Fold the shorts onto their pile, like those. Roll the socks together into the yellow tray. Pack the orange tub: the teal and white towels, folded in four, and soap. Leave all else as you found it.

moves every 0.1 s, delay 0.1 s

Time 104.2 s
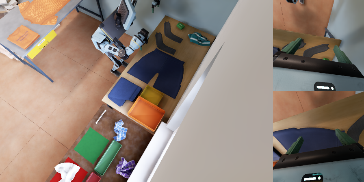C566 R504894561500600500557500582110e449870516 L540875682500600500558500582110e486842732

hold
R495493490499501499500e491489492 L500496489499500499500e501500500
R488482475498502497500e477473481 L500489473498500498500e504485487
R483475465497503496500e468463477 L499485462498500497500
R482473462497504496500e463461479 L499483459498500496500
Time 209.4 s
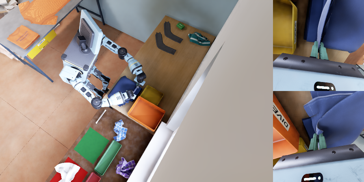C566 R468913417498595533413483546006e396853373 L485914445480598503416482552006e449849504

R502509496497501496500 L505508499497499495500
R502508497497501496510 L504508499498499495510
R502506497497501496500 L504505499498499495500
R503503497498502497527 L503502498498500496517
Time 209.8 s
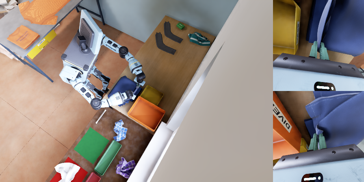C566 R469916416505595529413490548006e395854372 L487917444487599499415489551016e452850508

R503500498498501497500 L503500498498500497500
R503499498498501497532 L503500498498500497508
R505497496497501496500 L505497496497500496500
R508495495497501495500 L508494495497500495500
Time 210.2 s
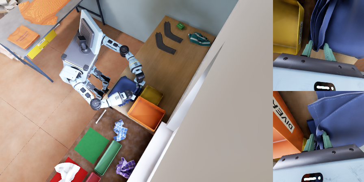C566 R470917415510596526413495550035e394854371 L488917443492600496414495551039e454849511

R510493495497502495500 L510493494497499495500
R509491495498502495500 L509492494497499495500e501491500
R506482497499501497500 L506482496e502486502
R502471499 L502470499
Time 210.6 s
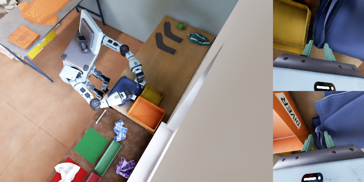C566 R474914413518596522415504552038e393852370 L492914441499600491414504550039e454847512

R500466500e500481497 L499465500
R498466500500501500507 L499466502500501500507
R491473502500507501500 L497475511501507499500
R483481505500514502511 L495483520502513498507
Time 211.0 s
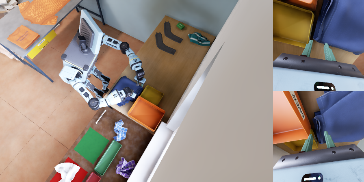C566 R474900412519596521415505553041e393845369 L492900441500600490414505551045e456839514

R480483507500516503500 L494485525502516498500
R480484506500517503506 L494485526501516498506
R480484506500517503500 L494486526501516498500e508487530
R480484506500517503507 L494486525502516498507e505486527
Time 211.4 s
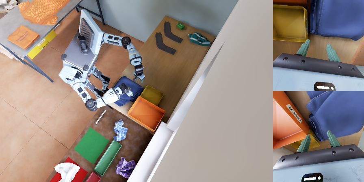C566 R466892415520597516430503571058e389841365 L490893451502600492428507569058e461834527

R479484506500517503500 L494486525502516498500
R479484505500517503506 L494486525502516498506
R479484506500517503500e494487496 L494486525502516498500
R480483506500516503507 L494486525502516498507
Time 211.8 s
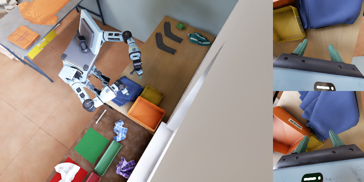C566 R457885417520597511451501587071e385836363 L487887462505600494447508585071e463829540

R480484506500516503500 L494486525502516498500
R479484506500517503506 L494485525502516498506
R479484506500517503500 L494486525502516498500
R480484506500517502507 L494486525502516498507e496489526
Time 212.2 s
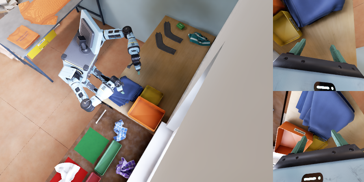C566 R448878420518598506475499597084e383831362 L485880474507600495470507595084e463825552

R480484506500517502500 L494486525502515498500
R479484506500517503506 L494486525502516498506
R479484506500517503500 L494486524502516498500
R479483506500517503507 L494485525502516498507
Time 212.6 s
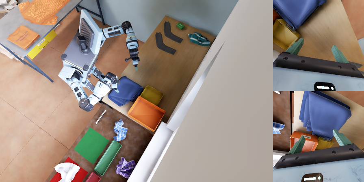C566 R438871423516599501501499600097e382826362 L482874485510599495495505600097e461822563

R479484506500516503500e497485501 L494486525502516498500
R479484506500516503506e497483502 L494486525502516498506
R479484506500517503500 L494485525502516498500
R480485506500516503500 L495486523502514498500
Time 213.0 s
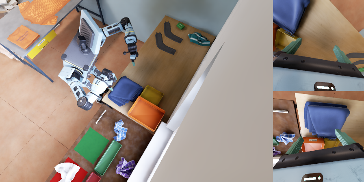C566 R429863425512599497527500596110e381820362 L480868496513599495520502598110e458820574

R488491504500510502500 L497493514501508499500
hold
hold
L500500499500500500500
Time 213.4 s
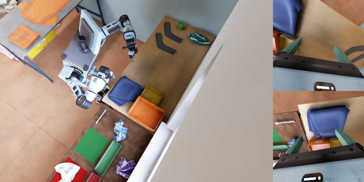C566 R423859427509599495542500591110e380816363 L478864503514599495533500594110e455819581

hold
hold
B501502501
B503504502
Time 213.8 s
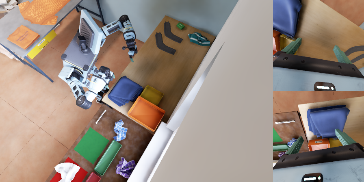C566 R424859427509599495541500591110e380816363 L478864502514599495534500594110e455819581

B504506504
B506509505
B508512507
B510515509
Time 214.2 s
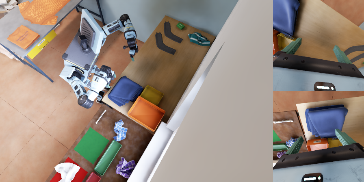C566 R427859430509599496540500592110e384816365 L481864506514599495532500595110e457819584

B511517510
B513519511
B514522512
R500500500 B516524514
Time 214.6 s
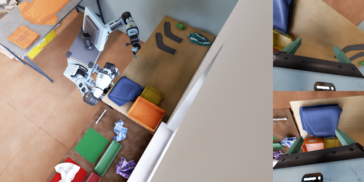C566 R436859438509599496537500593110e395816372 L487864515514599495530500596110e461819592

B517526515
B518528516
B520530517
B521531519
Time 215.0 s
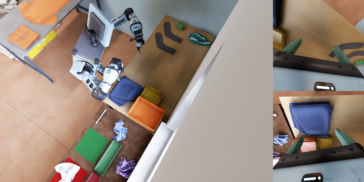C566 R449859450510599496533500594110e412816383 L497864530515599496525500597110e468819606

B521533520
B522535520
B523536520
B524537521
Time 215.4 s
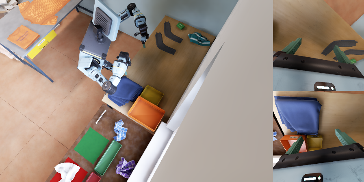C566 R466859467510599497527500596110e432816398 L509864550515599497519500598110e475819624

B525538522
B525538523
B525539523
B526540523
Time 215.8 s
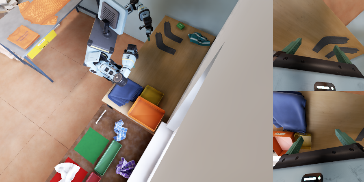C566 R483859488510599497521500598110e454816416 L520864573515599498513500599110e481819644

B526540523
B525539523
B525539523
B526539523
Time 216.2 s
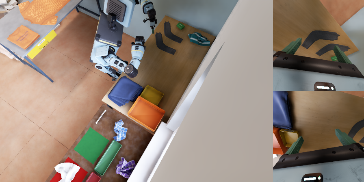C566 R500859511510599498514501599110e476816437 L531864598515599499505500600110e487819667

B525538522
B524538522
B524536521
B523535520
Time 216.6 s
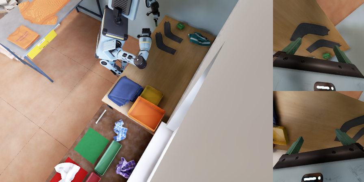C566 R515859534510599499507500600110e496816459 L540864623515599500499500600110e491819689

B522534520
B521533519
B520531518
B519529517
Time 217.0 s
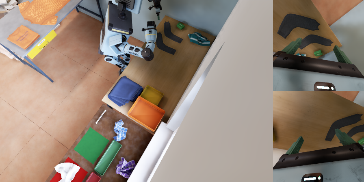C566 R526859555510599499501501600110e512816479 L546864646515599501492500600110e493819708

B518528516
B517526515
B516523514
B514520512
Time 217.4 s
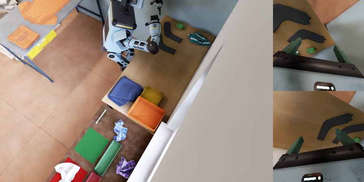C566 R535859573510599500496501600110e525816497 L549864665515599501487500599110e494819725

B512518510
B510516509
B509514508
B508511507
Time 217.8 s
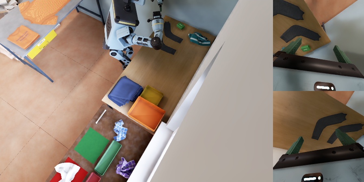C566 R540859586510599500492500600110e533816509 L551864678515599502484500599110e494819735

B506508505
B504505503
hold
hold
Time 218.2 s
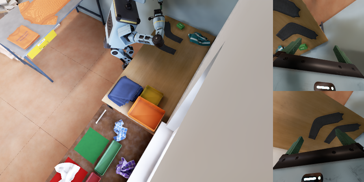C566 R542859592510599500491501600110e536816514 L553864684515599502482500598110e494819741

hold
R510508503500503499495 L504507497501507501495
R520517508500506498490 L509515495501515501490
R524520509499507498500 L511519494501518501500
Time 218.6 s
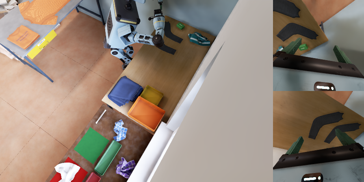C566 R544860592511599500493500600105e537817515 L553865683515599502487500599109e495820740

R524519509499507498495 L510518494501517501495
R523519509500507498500 L509517493501517501500
R523518508500506498494 L510517493501517501494
R523519508500506498500 L510517494501517501500
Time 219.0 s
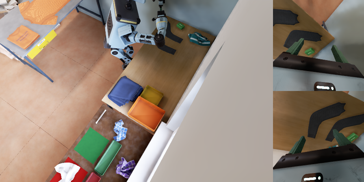C566 R554869596513599498503501600095e540821520 L557873680513599500514498599095e499824738

R523519509500507497495 L510518494501517501495
R523519508499507497500e506505513 L510518494501517501500e509505492
R523518508499507498495e505504512 L509517494501517501495
R523518508500507498500 L509517493501517501500
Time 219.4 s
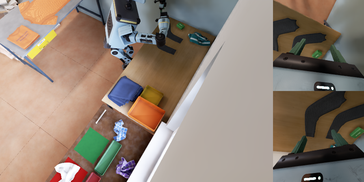C566 R565877600516599496514502599084e543825525 L562881678511599498539497592084e503828735

R523519508500507498495 L510517494501517501494
R523519509500506497500 L510517494502517501500
R523519509500506497494 L509517494502517501495
R523519508500507498500 L509517494501517501500
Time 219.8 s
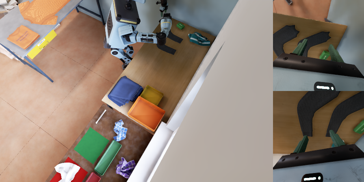C566 R575886603518598493524502597074e546829532 L566888675508600498562497578073e507831731

R523519508500507498495 L510518494501517502495
R523519508499507497500 L510518494501518501500
R523519508499507497495 L510518494501517501495
R523518509500506498500e503508520 L510517494501517501500
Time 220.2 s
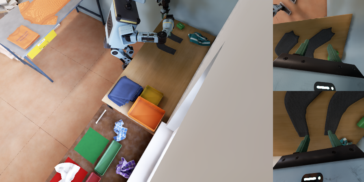C566 R585894607521597490534502594063e548834539 L570896672505600498581497558063e511836726

R522519508500506498495e502508520 L509517493501517501494
R523519508500507497500e502510522 L509517494501517501500
R523519508500507497494 L510517494501517501495
R523519509500507498500 L510517494501517501500
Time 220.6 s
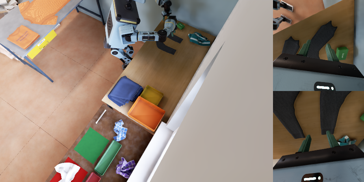C566 R596903610522597487544501590053e549838549 L575904669503600498594498535052e515840720

R523517509499506498495 L510516494501517501495e508505485
R522518508499506497500 L509517495502517501500
R521519508500506497500 L509517495502516501500
R514520505500504498500 L506519496501510501500
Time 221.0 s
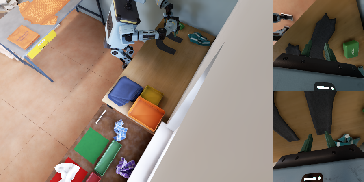C566 R606911614524596484553501585042e549844561 L579911666500600500600500509042e519843713

R507519502 L503520499500503500500
R503519501 L502520500
R502519501 L502520500
R503520501 L503520500
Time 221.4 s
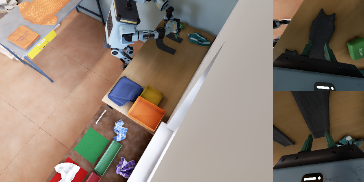C566 R610920616525595483556500583042e547850568 L581920665499600500600501500042e520849709

R503518500 L502519500
R501511501 L501511500
hold
hold
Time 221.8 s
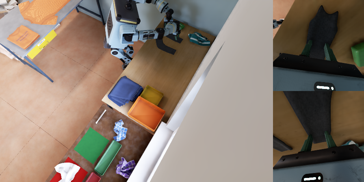C566 R611927616525595483556500583042e546855571 L582927665499600500600501500042e520853707

L500500500
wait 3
L500500501
hold
hold
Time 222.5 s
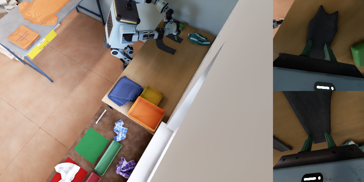C566 R611927616525595483556500583042e545855571 L582927665500600500600500500042e520853707

hold
R501503500 L500503500
R501507501 L500508499
R500507502500500501500 L500510499
R500502501 L500506500
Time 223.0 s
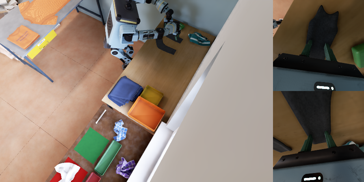C566 R611928616525595483556500583042e545856572 L582929665500600500600500501042e520854707

L500503500
R500500500 L500503500
R500502500 L500503500
R501502500
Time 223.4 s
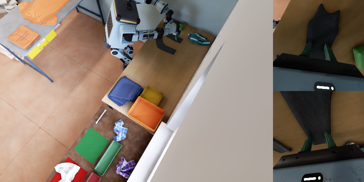C566 R611929616524596483556500583042e545856573 L582931665500600500600500501042e520855706

hold
R501502500
hold
hold
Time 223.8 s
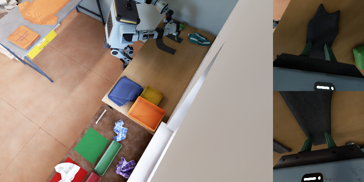C566 R611930616524596483556500583042e544857573 L582931665500600500600500501042e520855706

R501501500500500500494 L500503500500500499494
hold
R500502500
hold
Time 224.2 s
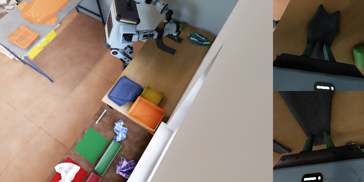C566 R611930616524596483556500583036e544857574 L582931665501600500600499501036e520855707

R501502500500500500496 L500503500500500500496
hold
hold
R501503499
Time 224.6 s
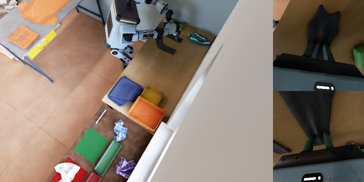C566 R611930616524596483556500583032e544857574 L582931665501600500600499501033e520855707

R501503499500500500495 L500503501500500500494
R500502500
hold
R501503499
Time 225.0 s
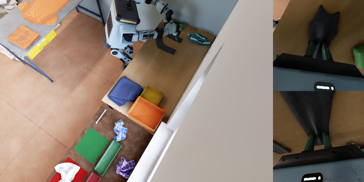C566 R611930616524596483556500583027e544857574 L582931665501600500600499501027e520855707

R501503499500500500495 L500503501500500500496
hold
R500502500
R500503500
R500503500500500500496 L500503500500500500495
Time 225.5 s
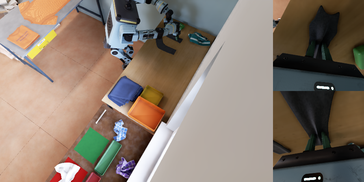C566 R611930616524596483556500583022e544857574 L582931665501600499600499500023e520855707

hold
hold
hold
R500503500500500500494 L500503501501500500495
hold
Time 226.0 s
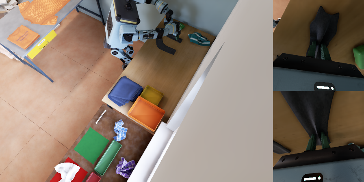C566 R611930616525596484556500583013e544857574 L582931665501600499600499500014e520855707

hold
hold
R500503500500500501496 L500503500500500501496
hold
hold
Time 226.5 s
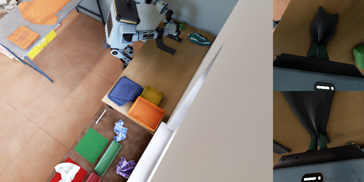C566 R611930616524596484556500583009e544857574 L582931665500600500600500500010e520855707

hold
R500503500500500500497 L500504501500500500497
hold
R501503499500500500503 L500503500500500500503
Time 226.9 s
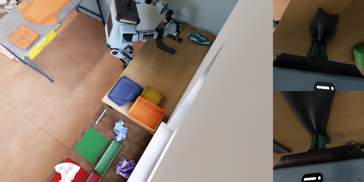C566 R611930616524596484556500583004e544857574 L582931665500600500600500500005e520855707

hold
R500502500500500500495 L500503501500500500495
hold
R501503499
hold
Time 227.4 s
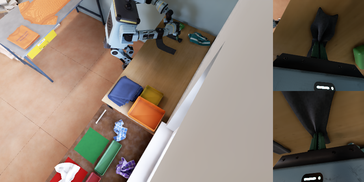C566 R611930616525596484556500583003e544857573 L582931665501600500600499500004e520855707

L500504500
hold
hold
L500503501
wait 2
R500495500 L500495501
R500486500 L500487501
R500481500 L501481500
